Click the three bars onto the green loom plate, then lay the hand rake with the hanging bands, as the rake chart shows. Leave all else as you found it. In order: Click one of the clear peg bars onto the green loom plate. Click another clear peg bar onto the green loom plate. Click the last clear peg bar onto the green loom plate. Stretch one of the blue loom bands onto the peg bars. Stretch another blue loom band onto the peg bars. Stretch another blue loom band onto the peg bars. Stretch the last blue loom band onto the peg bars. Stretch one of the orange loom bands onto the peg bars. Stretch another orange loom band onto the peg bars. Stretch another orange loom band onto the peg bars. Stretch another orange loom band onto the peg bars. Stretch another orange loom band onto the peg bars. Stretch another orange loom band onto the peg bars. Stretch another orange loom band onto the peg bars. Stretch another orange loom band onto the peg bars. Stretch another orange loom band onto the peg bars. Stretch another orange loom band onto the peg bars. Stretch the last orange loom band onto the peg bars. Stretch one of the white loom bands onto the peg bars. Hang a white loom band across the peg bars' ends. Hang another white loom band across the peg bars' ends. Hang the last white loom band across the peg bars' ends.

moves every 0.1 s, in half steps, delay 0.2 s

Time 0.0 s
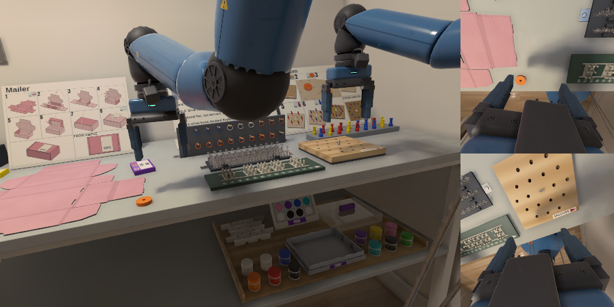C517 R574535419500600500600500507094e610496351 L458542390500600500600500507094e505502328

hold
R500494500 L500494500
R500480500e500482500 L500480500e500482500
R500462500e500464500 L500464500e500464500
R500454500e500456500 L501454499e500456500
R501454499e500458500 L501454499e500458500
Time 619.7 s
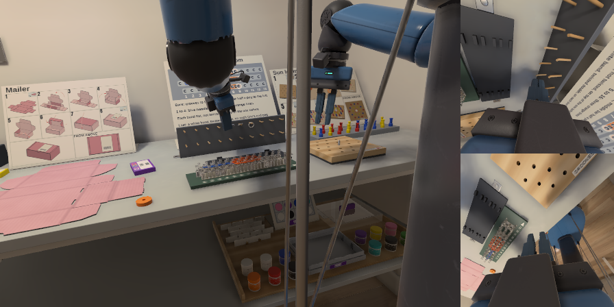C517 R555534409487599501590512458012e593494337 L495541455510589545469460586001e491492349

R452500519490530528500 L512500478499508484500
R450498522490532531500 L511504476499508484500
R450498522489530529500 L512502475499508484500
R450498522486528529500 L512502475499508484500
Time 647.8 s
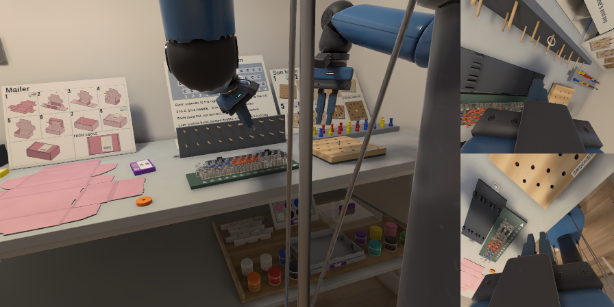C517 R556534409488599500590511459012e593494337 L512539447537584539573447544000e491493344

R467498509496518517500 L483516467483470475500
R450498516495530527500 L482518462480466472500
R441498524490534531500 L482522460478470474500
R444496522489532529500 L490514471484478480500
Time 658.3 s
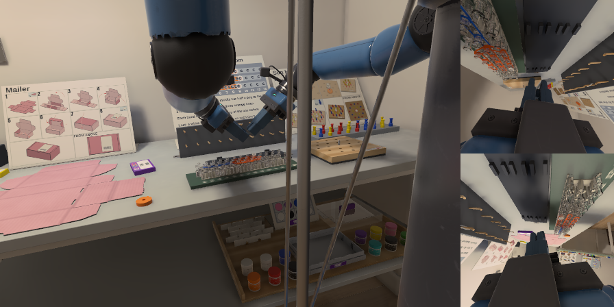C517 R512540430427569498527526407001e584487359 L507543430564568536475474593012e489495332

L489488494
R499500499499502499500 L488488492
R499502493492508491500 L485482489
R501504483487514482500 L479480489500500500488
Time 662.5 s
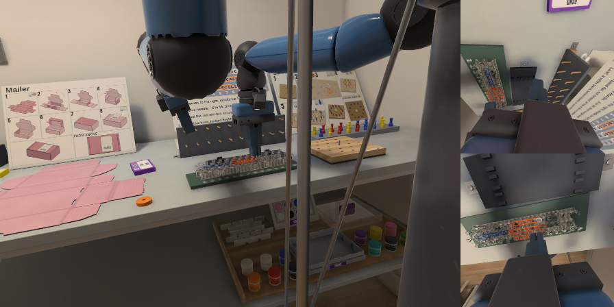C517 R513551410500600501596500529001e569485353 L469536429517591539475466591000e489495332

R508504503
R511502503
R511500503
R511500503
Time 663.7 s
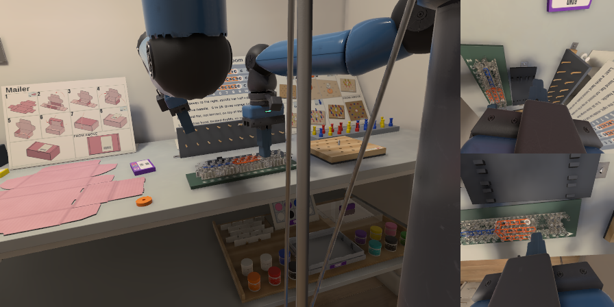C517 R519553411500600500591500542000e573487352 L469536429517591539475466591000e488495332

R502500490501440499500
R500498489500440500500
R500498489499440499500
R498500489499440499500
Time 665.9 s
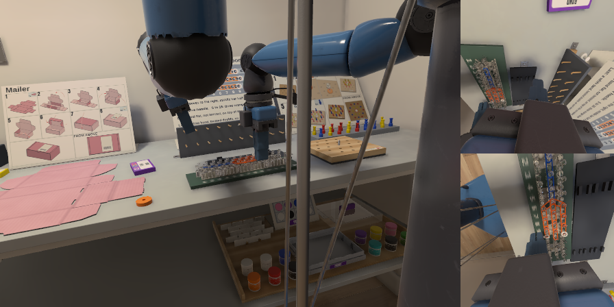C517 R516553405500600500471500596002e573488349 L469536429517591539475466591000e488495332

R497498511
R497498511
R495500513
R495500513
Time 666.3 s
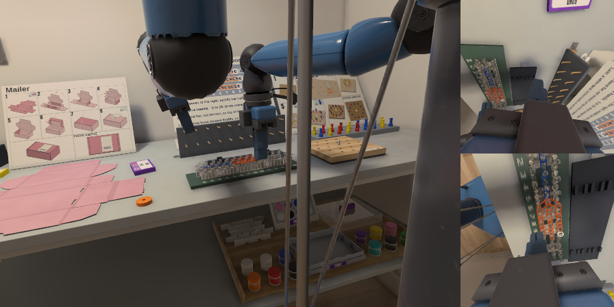C517 R516553407500600500471500596002e572487351 L469536429517591539475466591000e489495332

R495498513
R495498513
R494498511
R491500505
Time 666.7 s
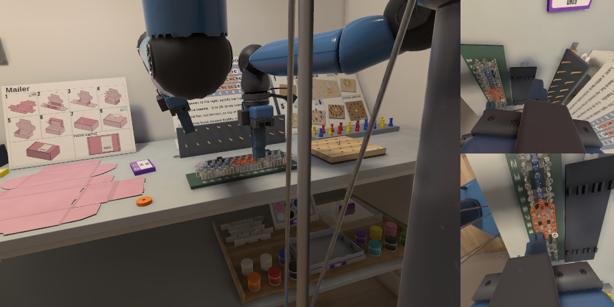C517 R515553410500600500471500596002e570485353 L469536428517591539475466591000e489495332

R490500504501500501500
R490498501
R489498500
R487498498
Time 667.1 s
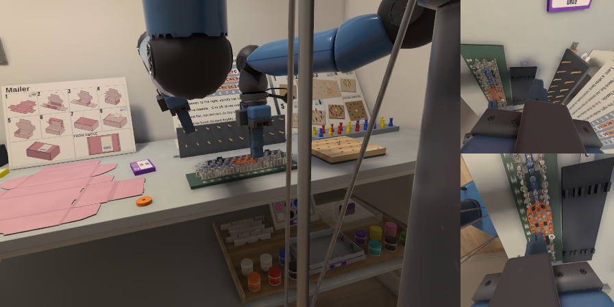C517 R514553411500600500471500596002e569484355 L469536428517591539475466591000e489495332

R487498498
hold
hold
hold
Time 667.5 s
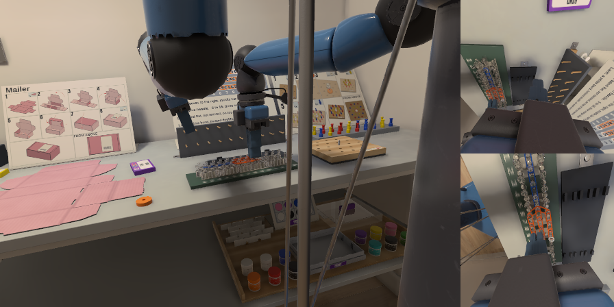C517 R512553411500600500471500596001e568484355 L469536429517591539475466591000e489495332

hold
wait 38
R500500500500500500500
hold
hold
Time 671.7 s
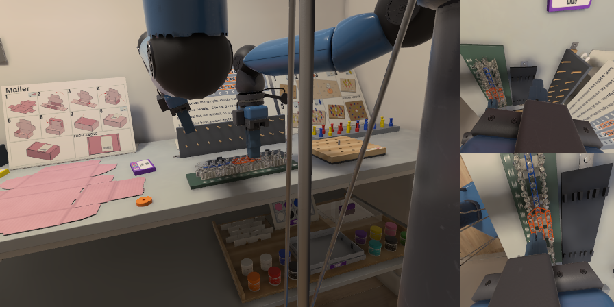C517 R512553411500600500471500596001e568484355 L469536429517591539475466591000e488495332

hold
R496500498500500500506
hold
hold
R497500500500500503500
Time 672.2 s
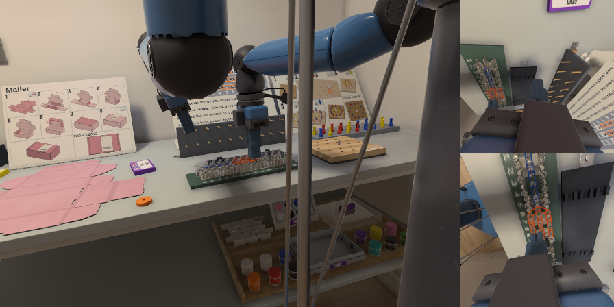C517 R512553411501600500471501596001e567484355 L469536429517591539475466591000e488495332

R499500501
R503500503
R506500503
R507500502
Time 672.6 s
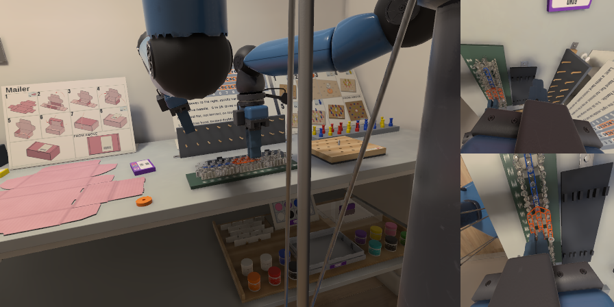C517 R512553411500600500471500596005e568484355 L469536428517591539475466591000e489495332

R507500505
R505500506
R502500509
R501500507
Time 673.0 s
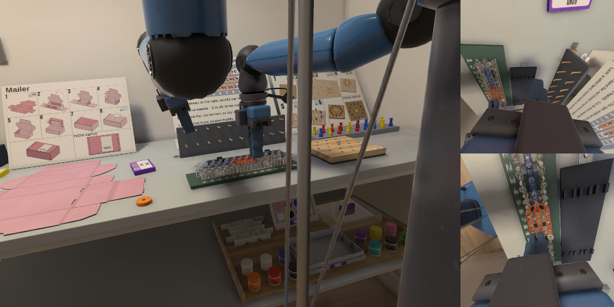C517 R514553412500600500471500596005e568484355 L469536428517591539475466591000e488495332

R501500507
R500500506504500502500
R500498506511500503500
R501498501521500508500
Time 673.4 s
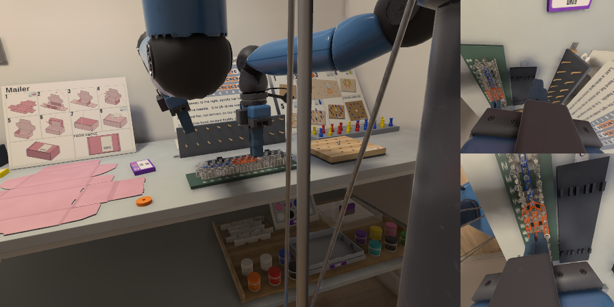C517 R514553414500600500471500596005e568484356 L469536429517591539475466591000e488495332

R500496500528500510500
R500496500531500510500
R500496500531500510500
R500500500524500508500
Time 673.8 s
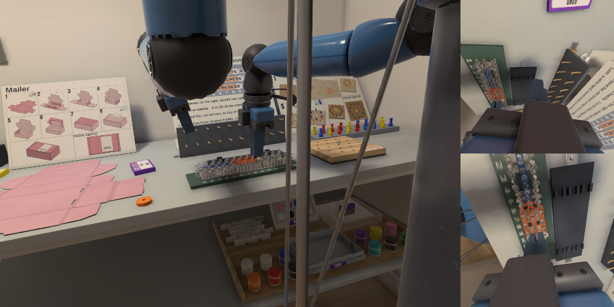C517 R514552414494598517472482594005e573488349 L469536429517591539475466591000e488495332

R500502500515500505500
hold
R499500501503500500500
R499498501
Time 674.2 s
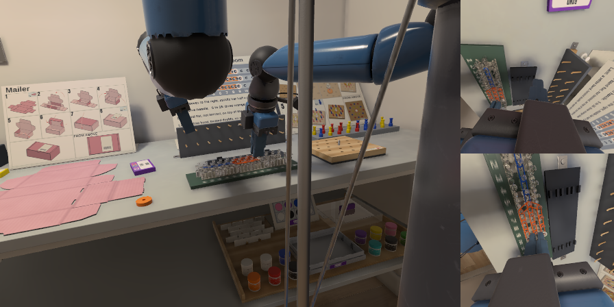C517 R514552414490594532473466590005e579491342 L469536428517591539475466591000e488495332

R499494501
R500490503493500498500
R501488501486500497495
R500486500480500494500
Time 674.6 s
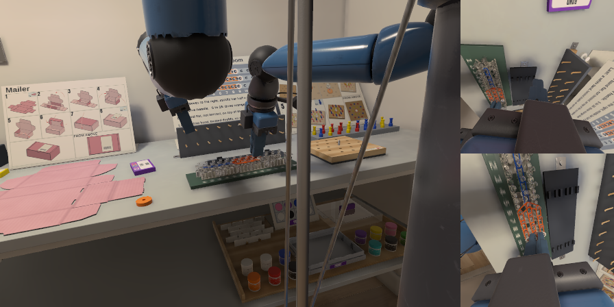C517 R514551415490594532473466590005e579491342 L469536429517591539475466591000e488495332

R499484501476500492500
R497480503476500492500
R497480500478500493500
R499484499485500495500
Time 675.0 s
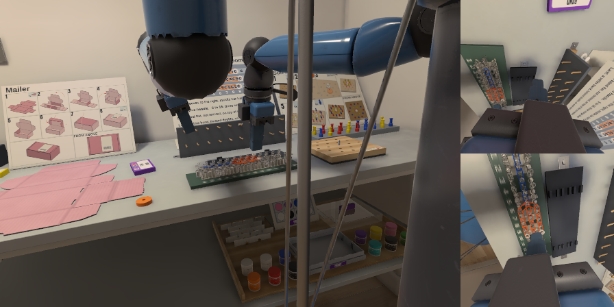C517 R514548415494598517472482594000e574489348 L469536429517591539475466591000e489495332

hold
hold
hold
hold
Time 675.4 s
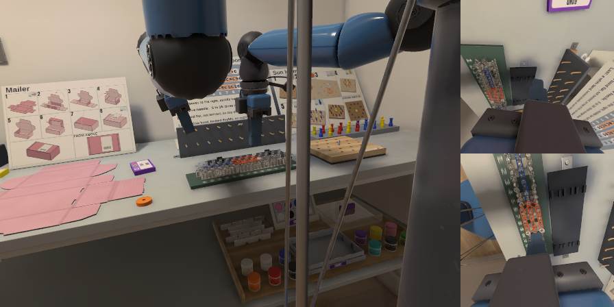C517 R513546415497600508471491595000e570486353 L469536429517591539475466591000e489495332

R513498499500518503512 L507498507507516510500
R526494498498536504500 L515494516512532522500
R535492497497548506500 L522492521516544529500
R543490496495556507500 L527490524520552533500
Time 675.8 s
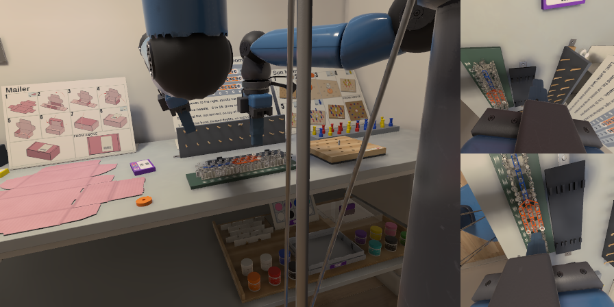C517 R515545415497600508481491598000e571486352 L470536430515590540485462591000e489495332

R548488496495560507500 L530488527520556539500
R548488496494562505500 L531488528518558540500
R548490496494564505500 L533488527518558543500
R547488498494566505500 L533488527517558545500
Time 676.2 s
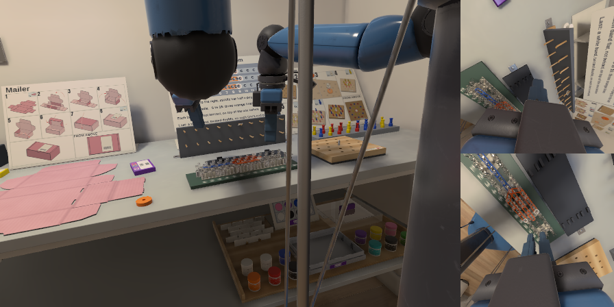C517 R525543414495600507524494597012e578489349 L476533435509587548533452581000e490495330

R548488496494566505500 L534490525515556546500
R548488496494564505500 L536490524515556546500
R548488496491564505500 L537490523515556549500
R548488496491564505500 L536490521512554551500
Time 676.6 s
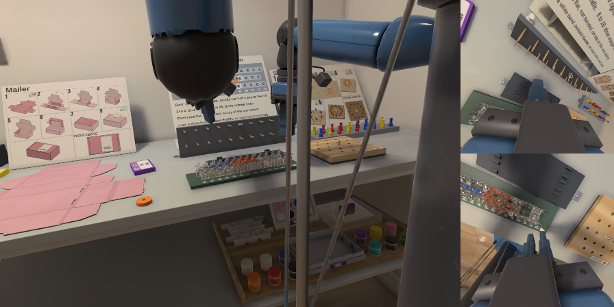C517 R535540413493600506568501573012e584491345 L484531441502582557578463550000e491495329

R548490496493564504500 L536492521511552553500
R548490496493566504500 L539492521511552553500
R548488496491566505500 L539492521509550554500
R548488496490564504500 L537492520508548556500
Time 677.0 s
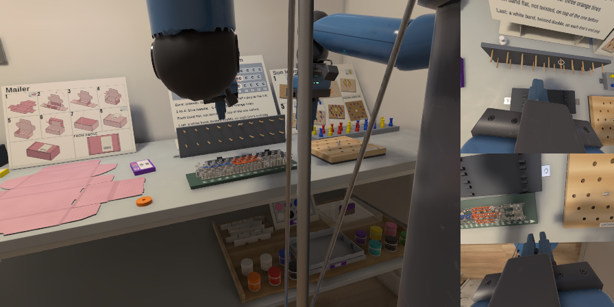C517 R546538412491600504595507531012e589493341 L492529446496576565599497510000e491495329

R545488496491560502500 L538496517506548557500
R543490496491558502500 L538498517506548557500
R538492497493550501500 L536498518505546558500
R530492497494540500500 L536498518503542560500
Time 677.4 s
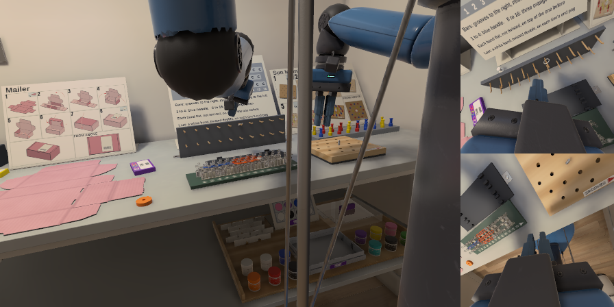C517 R557535411489599502598511483012e592494338 L501528450490569572588539474000e492495330

R517496498497522500500 L535500517503540560500
R506500500499506501500 L530502518502540558512
R500500500 L523510522501534551500
R499498501500500500500 L517518525500524541500
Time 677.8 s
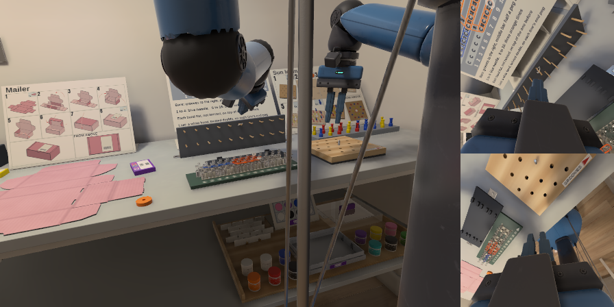C517 R562534411488599501591511459012e594494337 L509528454485561578549573452000e493495332

L509522524500514524500
R500500500 L499524523501506510500
L495522521
L495518515
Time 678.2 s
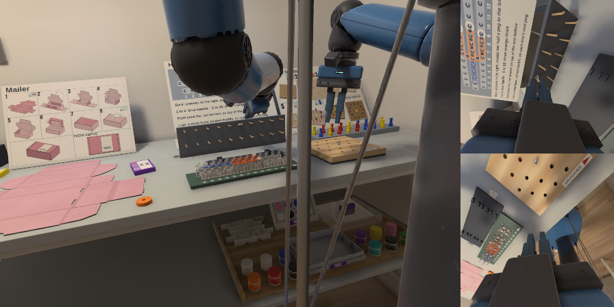C517 R562534411488599501590511459012e594494337 L512532460482556581520582447012e495495336

L498510507
hold
L500500500
hold
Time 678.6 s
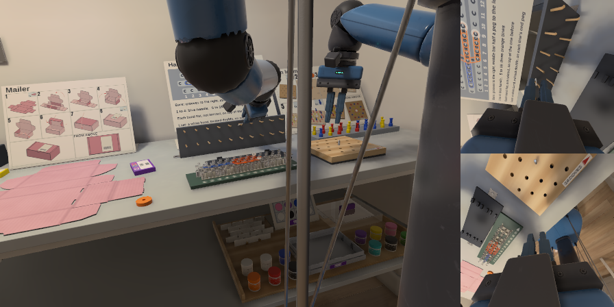C517 R562534411488599501590511459012e594494337 L511535462482556581520583447012e496494340

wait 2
L498504507
L497508514
L495510515
L497510514
L497508514
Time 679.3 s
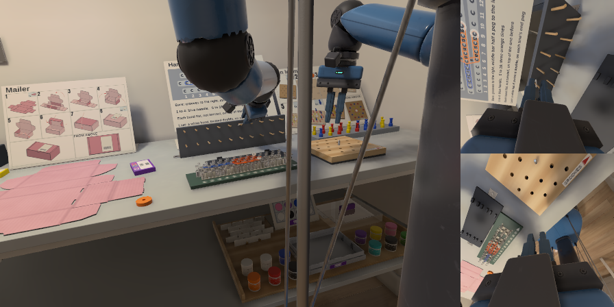C517 R562534411488599501590511459012e594494337 L511536464482556581520583447012e496494341

L497508511
L497506508
L498504510
L500504508
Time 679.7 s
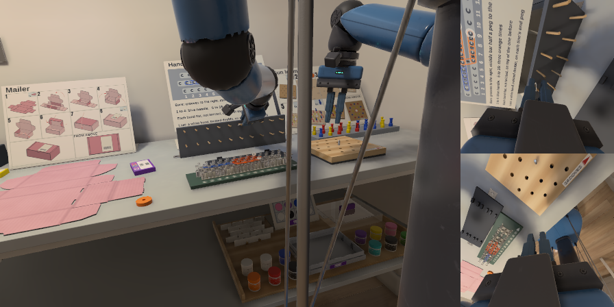C517 R562534411488599501590511459012e594494337 L510539467482556581520583447012e497493344

L498504507
L498504507
L498506507500498500497
hold
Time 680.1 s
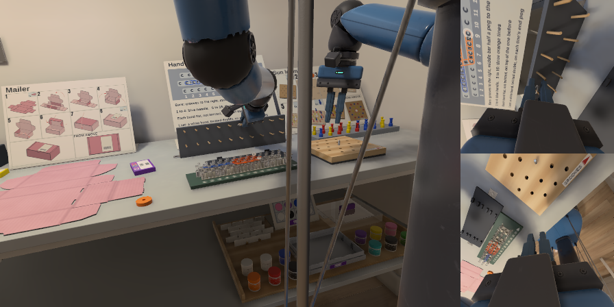C517 R562534411488599501590511459012e594494337 L510540469482556581520583447012e497493346

hold
L498502504499500499500
L500500500499502499497
hold
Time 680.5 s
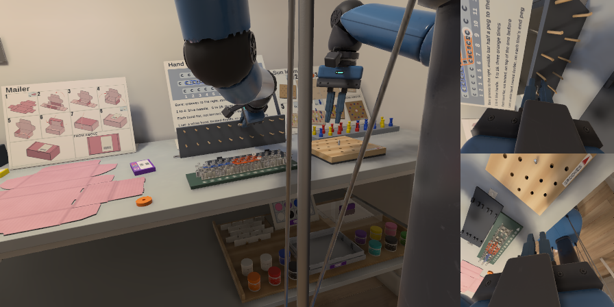C517 R562534411488599501590511459012e594494337 L509540470482556581521583448008e497493347

hold
hold
hold
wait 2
L500500497
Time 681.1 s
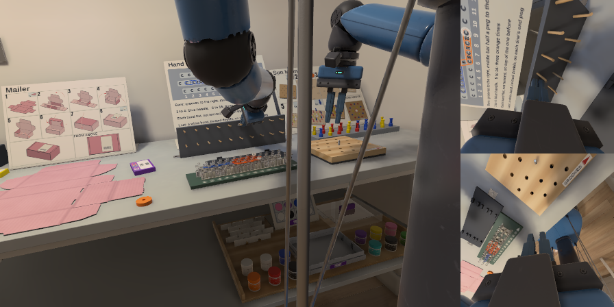C517 R562534411488599501590511459012e594494337 L509540470483556581521582447001e497493347

hold
L501500499
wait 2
L500498497492500500500
L500498494483500496500
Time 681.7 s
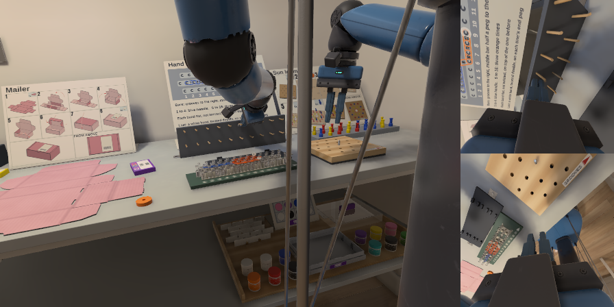C517 R562534411488599501590511459012e594494337 L510540470483556581521582447001e497493347

L502496496479500495500
L502498493479502495500
L503496494479502495500
L503498492479502495500
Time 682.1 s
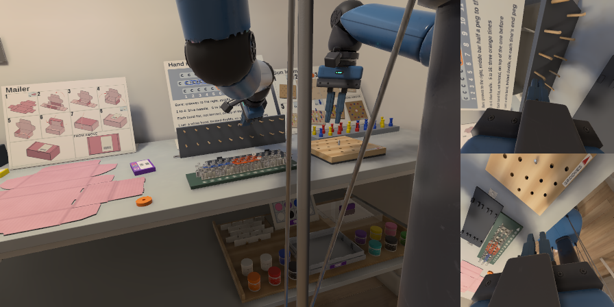C517 R562534411488599501590511459012e594494337 L510540469484566573522574437001e497492349

L503498492479502495500
L503500489478500496500
L503498486479500498500
L505500482477500499500
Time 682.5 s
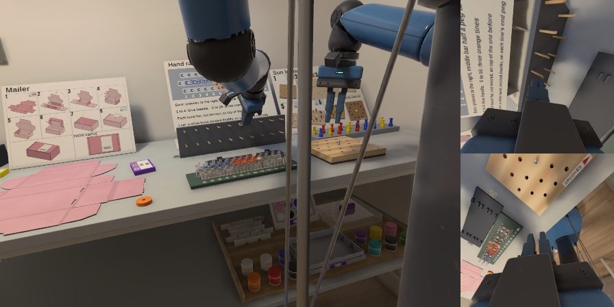C517 R562534411488599501590511459012e594494337 L510540467488576563524564427001e498491352

L507500478477500499500
L507498478479500498500
L504498480483492491500
L504498483489482485500
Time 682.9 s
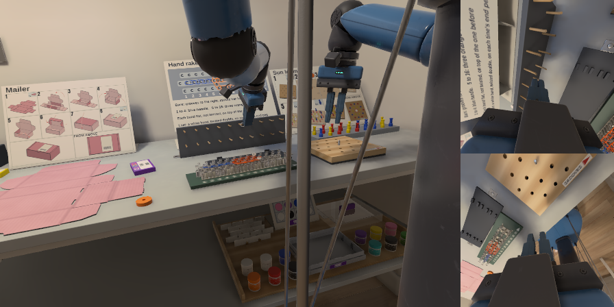C517 R562534411488599501590511459012e594494337 L511540463488586549524551417001e499490356

L502498487495476480500
L499498490501472477500
L496498490502472476500
L498498491501472477500
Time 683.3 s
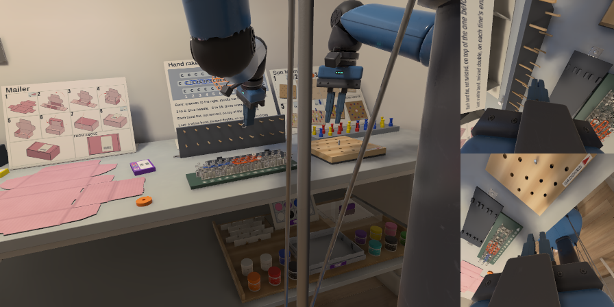C517 R562534411488599501590511459012e594494337 L512539459494591541542539418001e498489358

L499498490501470477500
L499498490501470477500
L496498490500470476500
L496498490498470477500
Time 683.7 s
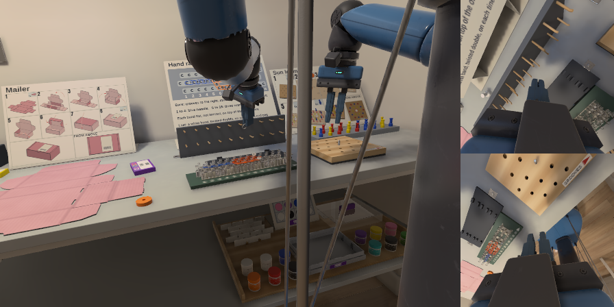C517 R562534411488599501590511459012e594494337 L512539457501591541565530431001e497490355

L498498491498472477500
L498498491498472477500
L496500490497470476500
L496500490495470477500
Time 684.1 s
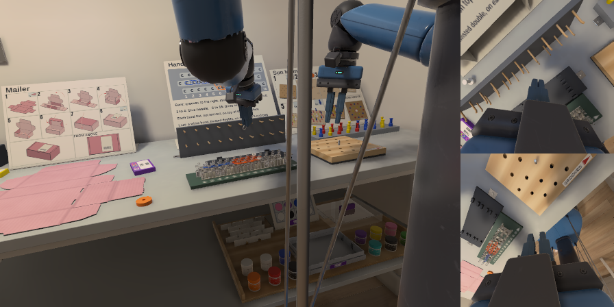C517 R562534411488599501590511459012e594494337 L511539455508591541584516447001e495491353

L496498490497472479500
L496498490495472477500
L496500490495472477500
L496500490495472477500
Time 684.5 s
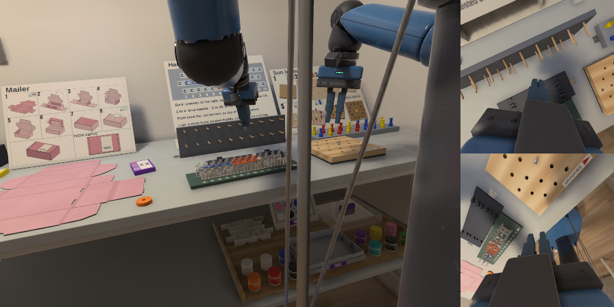C517 R562534411488599501590511459012e594494337 L510538453515590540595499468001e494492350

L496500487494470476500
L496500487492470477500
L498502489492472477500
L498502489492474477500
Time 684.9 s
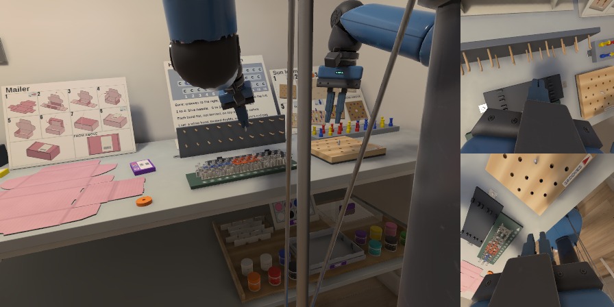C517 R562534411488599501590511459012e594494337 L509539451521589540598483487001e492493348

L495502488491472478500
L495502488491472478500
L498502489491472478500
R497500500500502500500 L496502487490472477500
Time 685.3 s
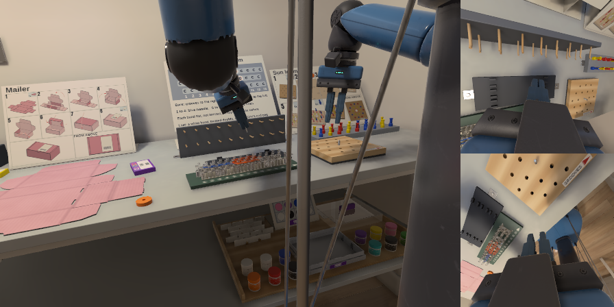C517 R562534411488599501590511459012e594494337 L508539448528587540592464513001e491493345

R484500504498508507500 L498502486490474477500
R470500509497516514500 L498502486490474477500
R458500514495522521500 L498502489487472477500
R450498516493524525500 L498502489487472477500
